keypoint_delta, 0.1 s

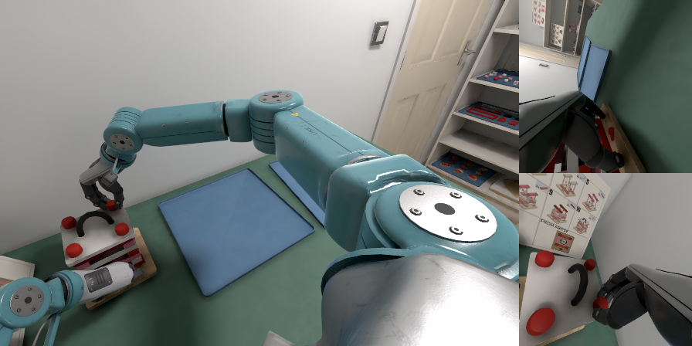R -351 416 429, 1 100 0, -98 1 19, 18, tips 15 31 124, 24 63 125, 6 64 125. L -313 536 298, -29 86 42, -81 1 -58, 47, tips 11 -4 123, 13 -89 125, 6 -43 73. Base. Head -59 37. Camera 560, 0 60 80, 100 0 0

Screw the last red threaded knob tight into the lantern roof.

R500500501480500493515500503t502510497i500496499m499493498 L500509499503500499496501493t505499501i503502500m500500499 B500500500 E501500
